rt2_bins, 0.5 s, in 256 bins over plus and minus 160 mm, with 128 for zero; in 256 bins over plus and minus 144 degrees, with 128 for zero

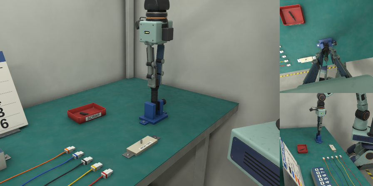R 406 217 138, 0 -1 -100, 54 -84 1, 24. Camera -281 518 361, 88 -32 -34, -34 -94 1

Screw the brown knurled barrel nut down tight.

0 128 128 130 128 128 128 159
